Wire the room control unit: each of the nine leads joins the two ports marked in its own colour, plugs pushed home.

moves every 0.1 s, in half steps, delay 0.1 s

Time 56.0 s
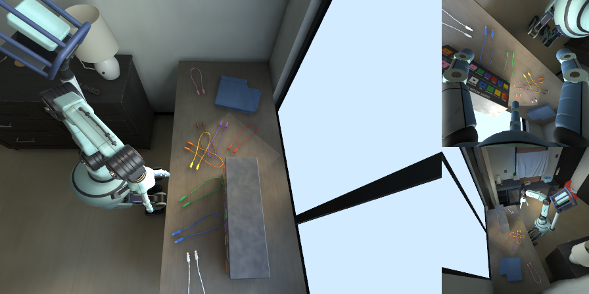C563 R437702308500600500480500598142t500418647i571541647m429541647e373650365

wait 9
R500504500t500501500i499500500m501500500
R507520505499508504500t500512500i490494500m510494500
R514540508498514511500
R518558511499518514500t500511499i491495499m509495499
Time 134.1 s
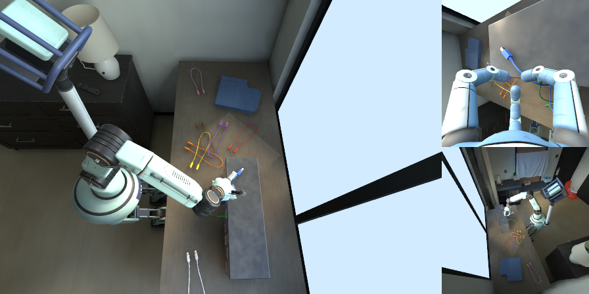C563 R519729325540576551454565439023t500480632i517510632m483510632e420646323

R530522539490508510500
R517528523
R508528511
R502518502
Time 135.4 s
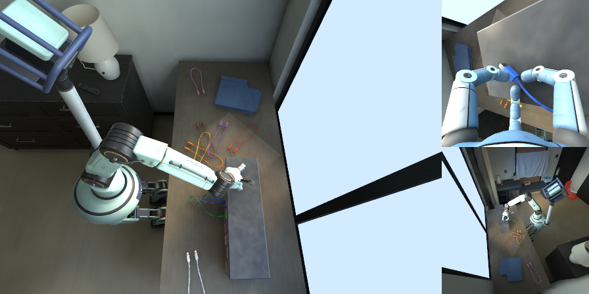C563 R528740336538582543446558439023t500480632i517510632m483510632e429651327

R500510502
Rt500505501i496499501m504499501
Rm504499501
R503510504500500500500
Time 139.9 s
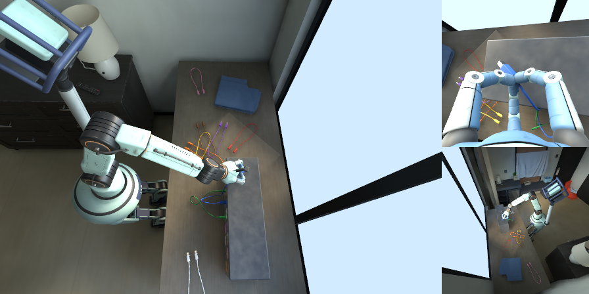C563 R529731334561576523471548417001t500492630i508502634m491501634e416644332

R506494501468492480500
R507494503466494480500
R507496503466494482500
R507496503466494484500
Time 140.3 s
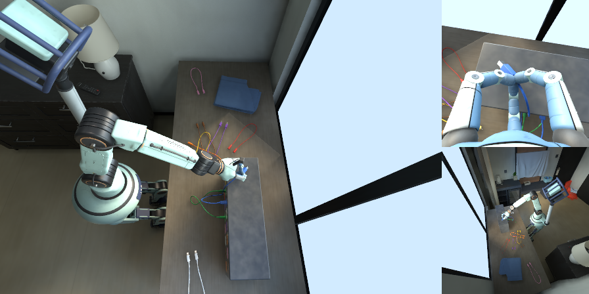C563 R531730334573568507483528405001t500492630i508502634m491501634e412642334

R509496504465496484500t500505497m517494487
R507498505465496484500
R507498507463496487500
R507498507463498489500
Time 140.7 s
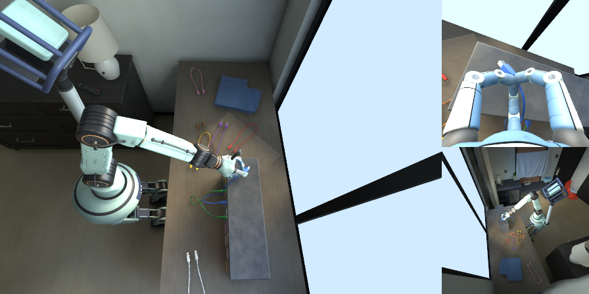C563 R533729335580559492488503401001t500492630i508502634m491501634e412642336

R510496508463498489500
R510494510463498489500
R508494513463500489500
R507490515462502491500
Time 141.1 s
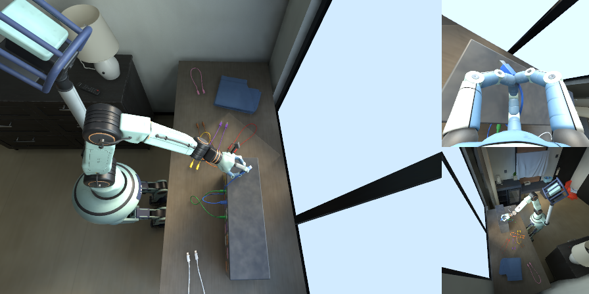C563 R535727336585549480489480403001t500492630i508502634m491501634e414643338

R507488517462502493500
R507492517462502495500
R507500515467504496500
R506522511477504496500
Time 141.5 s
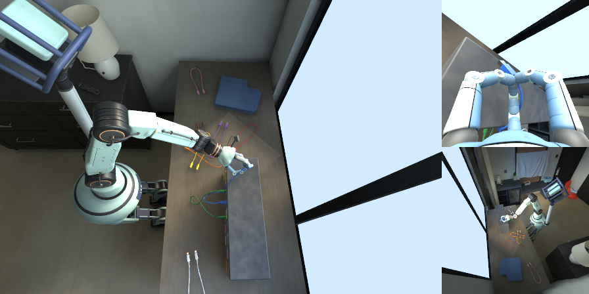C563 R537725339586537465485452414001t500492630i508502634m491501634e420646343

R503542508487502498500
R500544502496500499500
R500534502
R500518500
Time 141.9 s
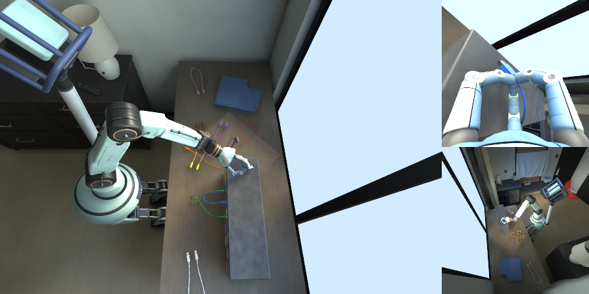C563 R537734340586533462484447417001t500492630i508502634m491501634e426650346

R500506500
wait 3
R500500500
Rm516494488
R500498500t500501499i491497492m510498492
R500496500t500494502i502503497m499504497
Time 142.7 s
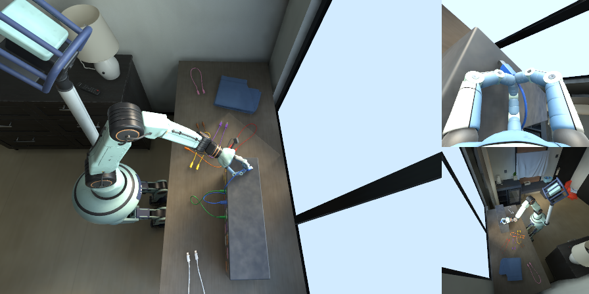C563 R537734340586533462484447417001t500492630i508502634m491501634e426651346

R498496500t500489503i508507499m492508499
R494494503t500489503i509508499m491509499
R489492504t500491502i509507500m492508500
R485490505t500497500i504503500m497503500
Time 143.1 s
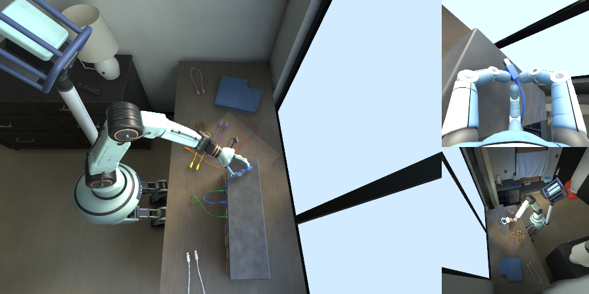C563 R536733341586533462484447417022t500480632i516509632m483509632e425650346

R481488508
R477486510t500501500
R470478514
R466478514
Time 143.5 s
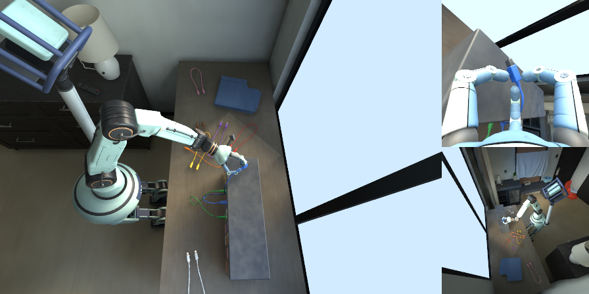C563 R531730343586534462484447416024t500480632i517510632m482510632e420647346

R479484510
hold
Rm501500500
R500500500
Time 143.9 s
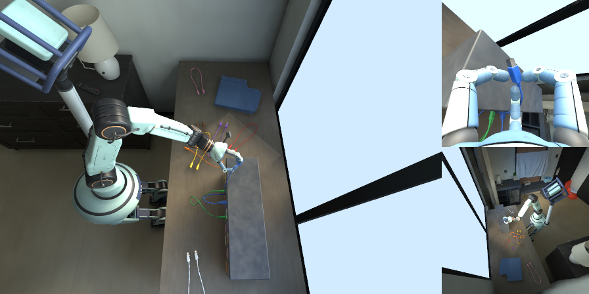C563 R528728344586534462484447416024t500480632i517510632m482510632e418646345

hold
hold
hold
R504502497499492506500
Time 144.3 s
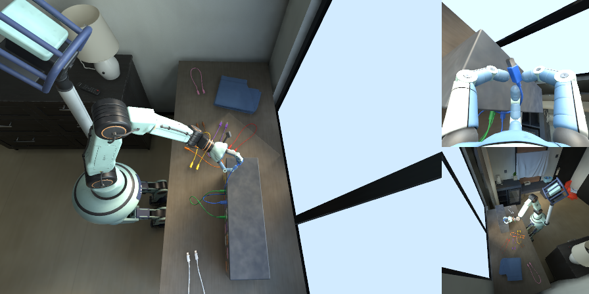C563 R528728344586533462484447416024t500480632i517510632m483510632e418645345

R507502495499482514500
R506504491497476519500
R506504491498474521500m501499501
R506504491498472523500
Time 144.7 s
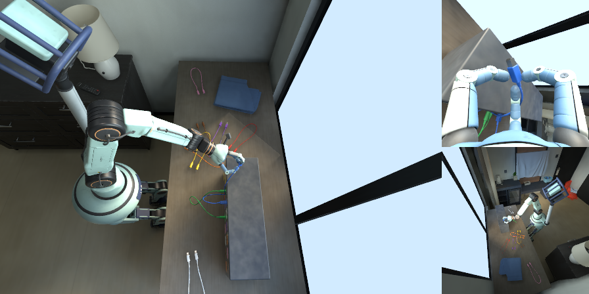C563 R529729343587542473501445416024t500480632i517510632m483510632e415644343

R506502491496470523500
R504500489496470523500m501500500
R502502489498470523500
R502500489500470520500m500501499
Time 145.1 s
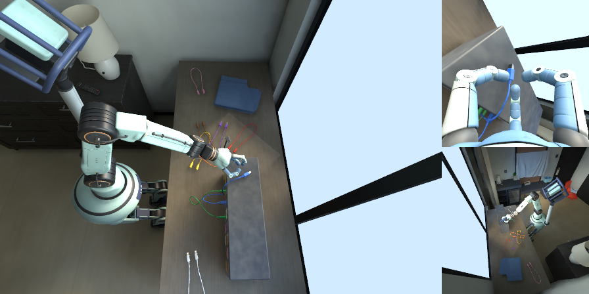C563 R530729341582557493531446422023t500480633i517510632m484509633e411642338

R499502486500470522500
R497502484500468520500
R495502485499466518500m499500500
R495500485503466516500
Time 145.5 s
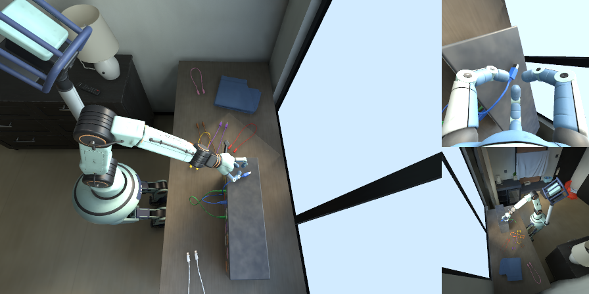C563 R530730339573568508553451431023t500480633i517510632m484510632e411641336

R494500481503466516500
R492498479503466516500
R492496481501466514500
R492494481501466514500
